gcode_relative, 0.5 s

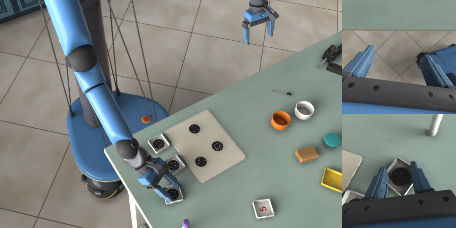R 626 -276 24, 76 16 -63, 21 -98 0, 46. L 468 402 150, 25 -3 -97, -44 -89 -9, 94. Base. Camera 989 -751 1342, -36 44 -82, 74 67 3

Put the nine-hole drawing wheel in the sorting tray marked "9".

T1 G91 G1 X-0.3 Y0.9 Z-7.8 A0.0 B0.0 C0.0 S50.7
